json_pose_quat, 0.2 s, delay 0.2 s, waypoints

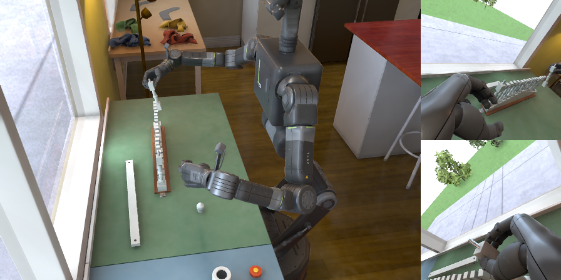R 501 -379 1037, 12 96 -26, 98 -16 -14, 17, tips 16 32 124, 24 64 125, 6 63 125, -10 43 56, -22 42 51. L 372 292 1076, -22 -84 -50, -97 25 0, 30, tips 15 -25 124, 23 -69 125, 6 -69 125, -10 -40 66, -21 -39 59. Base. Camera 475 1252 1893, -12 -80 -59, -99 16 0
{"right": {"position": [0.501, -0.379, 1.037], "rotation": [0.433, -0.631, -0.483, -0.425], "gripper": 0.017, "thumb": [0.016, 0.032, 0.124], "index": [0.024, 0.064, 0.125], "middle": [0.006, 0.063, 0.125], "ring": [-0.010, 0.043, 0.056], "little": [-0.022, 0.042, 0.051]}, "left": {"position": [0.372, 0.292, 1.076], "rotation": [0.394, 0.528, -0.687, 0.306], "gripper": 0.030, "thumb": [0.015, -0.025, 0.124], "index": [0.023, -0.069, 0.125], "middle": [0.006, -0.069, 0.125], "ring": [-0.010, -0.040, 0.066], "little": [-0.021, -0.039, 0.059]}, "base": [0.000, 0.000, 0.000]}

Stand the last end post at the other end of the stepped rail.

{"right": {"position": [0.494, -0.361, 1.011], "rotation": [0.479, -0.527, -0.514, -0.479], "gripper": 0.002, "thumb": [0.020, 0.069, 0.106], "index": [0.021, 0.043, 0.117], "middle": [0.005, 0.045, 0.116], "ring": [-0.010, 0.044, 0.055], "little": [-0.021, 0.041, 0.051]}, "left": {"position": [0.372, 0.293, 1.076], "rotation": [0.393, 0.529, -0.688, 0.304], "gripper": 0.029, "thumb": [0.016, -0.025, 0.124], "middle": [0.005, -0.069, 0.126], "little": [-0.021, -0.039, 0.060]}}
